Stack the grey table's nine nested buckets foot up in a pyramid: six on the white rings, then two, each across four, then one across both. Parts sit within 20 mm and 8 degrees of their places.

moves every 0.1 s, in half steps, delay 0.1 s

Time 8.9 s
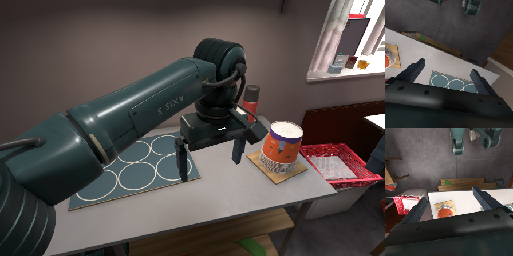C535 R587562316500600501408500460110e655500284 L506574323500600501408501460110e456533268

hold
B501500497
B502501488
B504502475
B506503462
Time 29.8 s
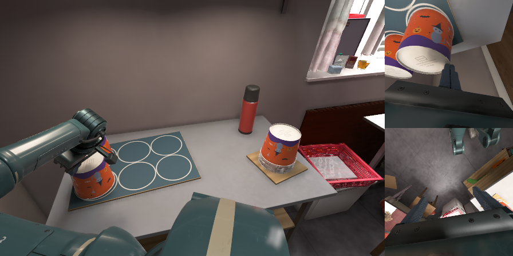C535 R634562289500600501404500527110e666500221 L405613355448585509466489407000e421550278

L500512500
hold
hold
L498506499500500500507
hold
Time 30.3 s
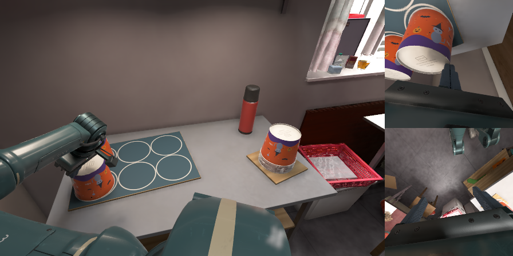C535 R634563289500600501404500527110e666500221 L405614356448585510465490407000e421550279

hold
hold
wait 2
L500490500
L506474502499502502500
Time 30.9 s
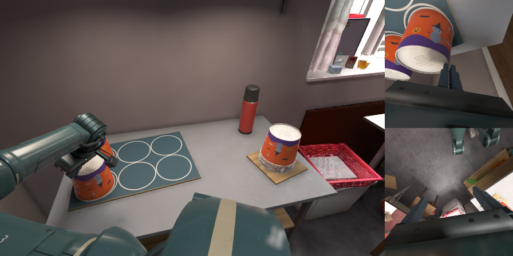C535 R634563289500600501404500527110e666500221 L405615355448585510466490407005e421550278

L529450509500508500500
L559434517500516500510
L587436525500522500500
L609448530500528500500
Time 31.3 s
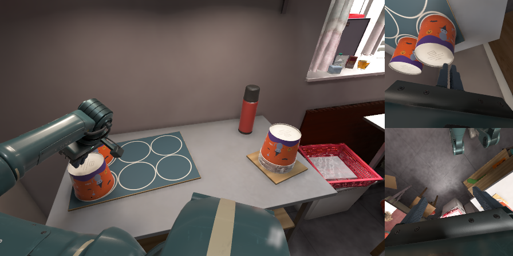C535 R634562289500600501404500527110e666500221 L413603358448584514458489410012e420550278

L620462532500530500500
L624472533500530500500
Re500500500 L626480535498532499500e524484561
L626484535498532499500
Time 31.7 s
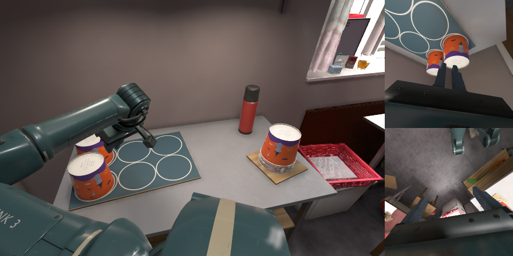C535 R634562289500600501404500527110e666500221 L440595365453584526439489422015e423548287

L626484535501532498500
L629494531501532498500
L627496533501532498500
L627498533498532499500
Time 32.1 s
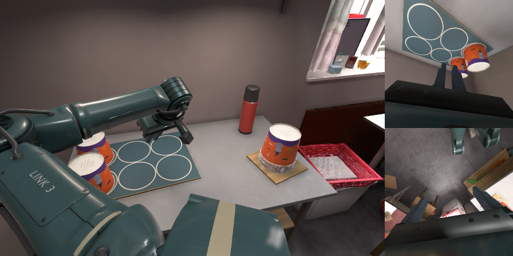C535 R634562289500600501404500527110e666499221 L468593372461584537421490439015e431544302

L627498533498532499500e565478569
L630500533501532498500e570478566
L629500531501532498500e574486561
L630504533500534500500e575496557
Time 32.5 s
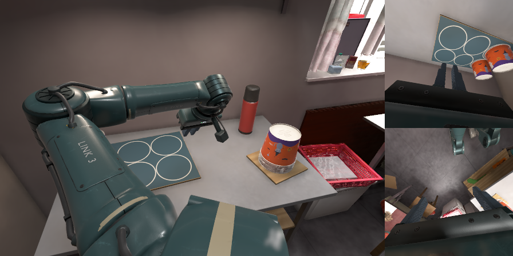C535 R634562289500600501404500527110e666500221 L496592380471585545409490459015e445540317

L629506531500534500500e582498552
L630506533500532497500
L629508531500532497500
L629508531501534498500
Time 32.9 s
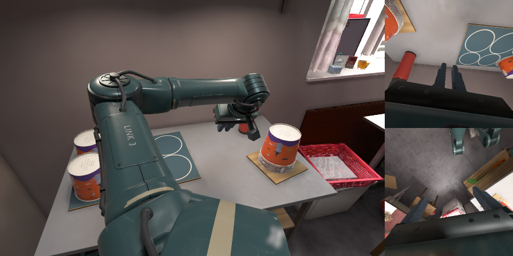C535 R634563289500600501404500527110e666500221 L525594387483585550402490483015e463539329

L629510531501532498500
L627512530501532498500
L618514528501530498500
L603512525501526498500
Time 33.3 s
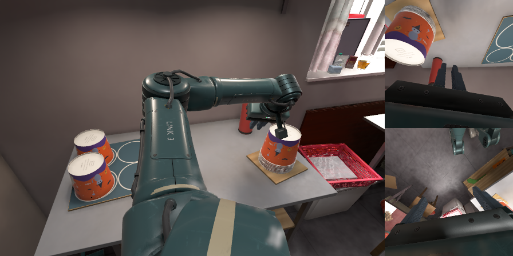C535 R634562289500600501404500527110e666500221 L553596393496585553401491507015e484541335

L572510517501518498500
L541506511500512500500
L518502507
hold
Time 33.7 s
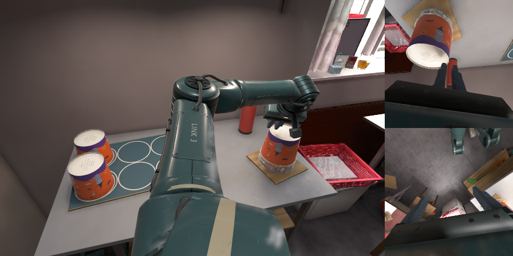C535 R634562289500600501404500527110e666500221 L566598397502585553402491519015e497544336

hold
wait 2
L499506504
L498514509
L500526516501500498500
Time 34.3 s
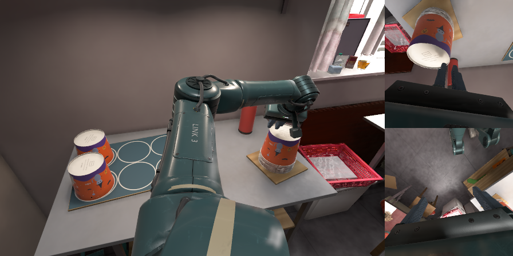C535 R634562289500600501404500527110e666500221 L567598397502585553402491519015e498544336

L500532521501500498497
L500526518
L499518510
L499508504500500500497
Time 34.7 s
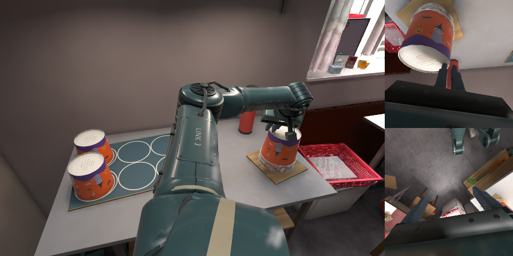C535 R634563289500600501404500527110e666500221 L566604401503585553402491519012e500548336

L500506503
L499506502500500500497
hold
hold
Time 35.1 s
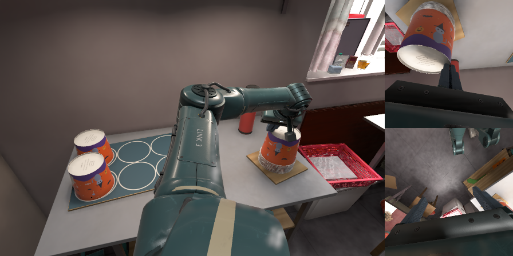C535 R634562289500600501404500527110e666500221 L566605401503584553402491519001e500548336

hold
L500490500
L500470500
L500432500
L500406500
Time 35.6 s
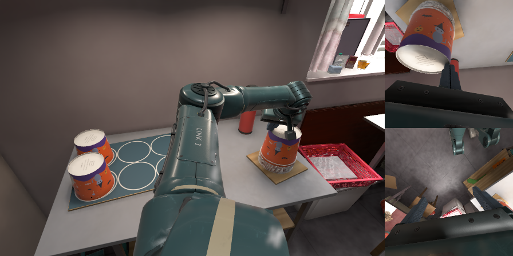C535 R634563289500600501404500527110e666500221 L567602402503585553402491519000e500547336

L500394500
L500398500
L500424500
L499454502
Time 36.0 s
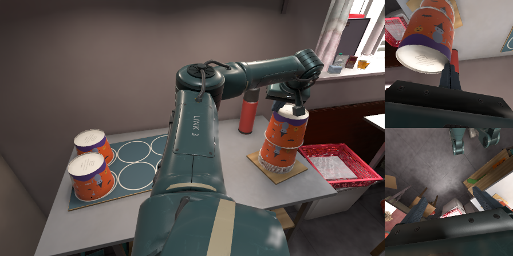C535 R634562289500600501404500527110e666500221 L566581401503585553402491519000e499536335

L500480500
L500494500
hold
hold
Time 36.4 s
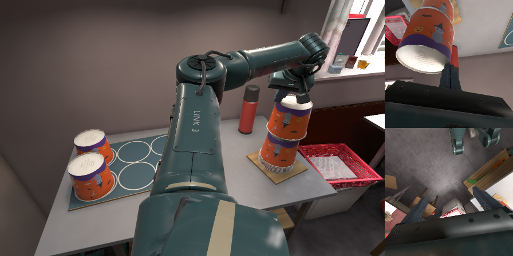C535 R634562289500600501404500527110e666500221 L566574401503585553402491519000e500534335

L486498501500496500500
L466496500500492500500
L435494502500488500500
L405494503499484502500
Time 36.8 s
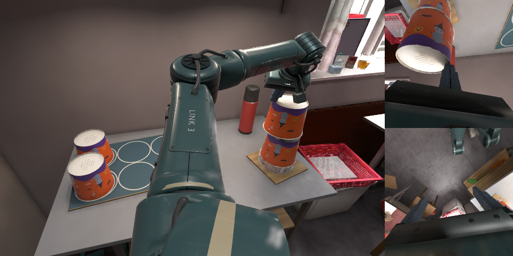C535 R634563289500600501404500527110e666500221 L559574401500585553401491514000e494533335

L382496502499480502500
L372502501500478500500
L368508503500476500500
L367512504500476500500
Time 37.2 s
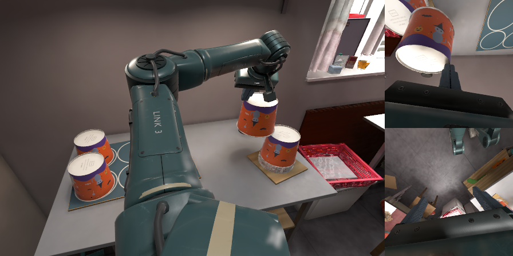C535 R634562289500600501404500527110e666500221 L535574402493585553400491500000e479533333

L368516503500476500500
L370520501499474502500
L370522501499474502500
L370526504500476500500
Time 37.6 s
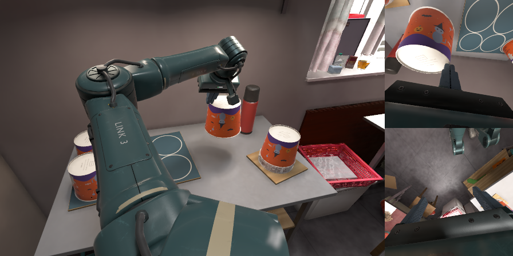C535 R634562289500600501404500527110e666500221 L507577402483585550402491481000e461535327

L371530503500476500500
L371534503499476502500e448510463
L374536502499476502500
L374536502500476500500
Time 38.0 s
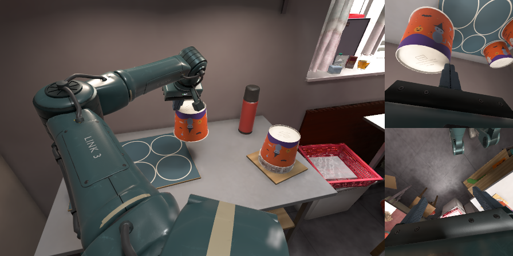C535 R634563289500600501404500527110e666500221 L478584403474585546407491464000e448539319

L375542504500476500500
L375548504502476501500
L378552503502478501500
L381556503500478500500
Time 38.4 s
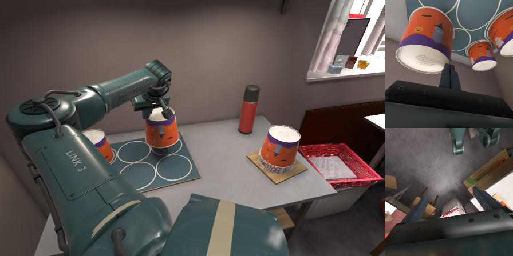C535 R634562289500600501404500527110e666500221 L451594403466585541415491448000e441543313

L390560503500478500500
L402564503502480501500
L426560503502486501500
L453552502500492500500
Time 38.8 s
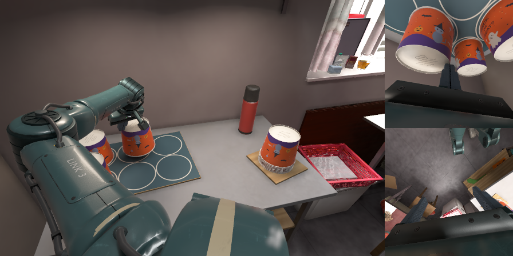C535 R634562289500600501404500527110e666500221 L426609404459585535425491435000e439549312

L480536501500496500500
L494524500
hold
L501504498
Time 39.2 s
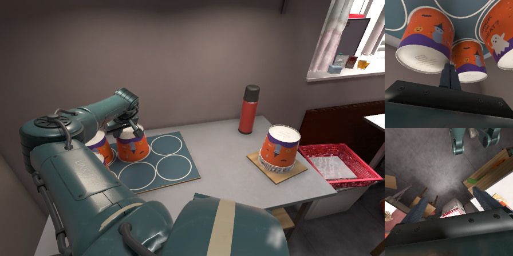C535 R634562289500600501404500527110e666500221 L423614404459584534426491433000e440551313

hold
L500504500
hold
L500504500500500500507
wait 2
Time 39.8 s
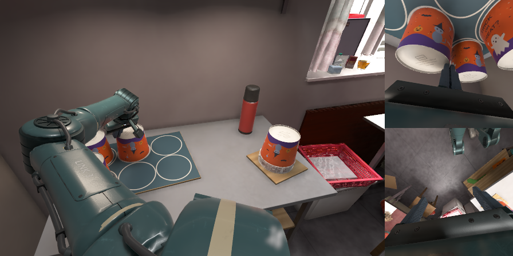C535 R634562289500600501404500527110e666500221 L423614404458584534426491433005e440551313

hold
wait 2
L503488500
L510470501
L534446500500506500500
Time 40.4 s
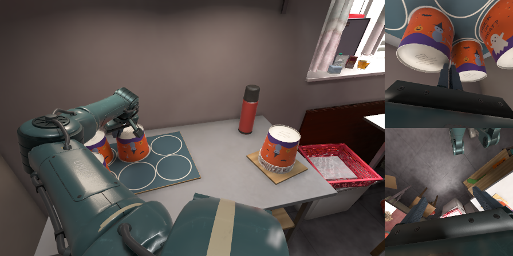C535 R634563289500600501404500527110e666500221 L424613404459584534426491433005e440551313

L562430498500512500509
L593434496500518500500e497472495
L617448495498522499500e506474505
L631464494498524499500
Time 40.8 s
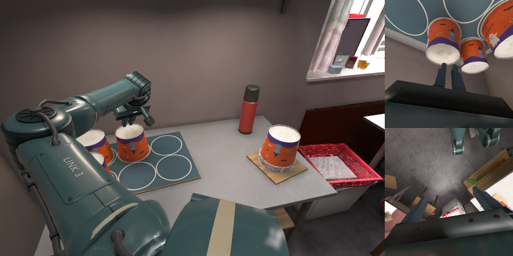C535 R634562289500600501404500527110e666500221 L443598403463584539418491443014e439545311

L636474493500524500500
L634482494500526500500
L634488494498526499500
L638494492498526499500
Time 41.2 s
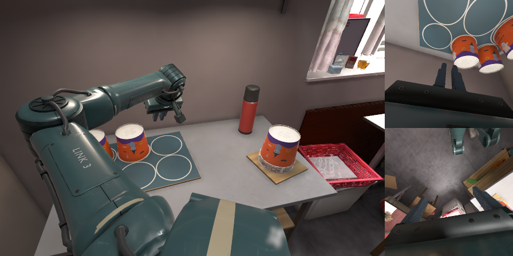C535 R634562289500600501404500527110e666499221 L469594402470584545410491458014e442543315

L637498491500524500500e548486536
L637500494500526500500e555490540
L637502494498526499500e561494539
L636506493498526499500
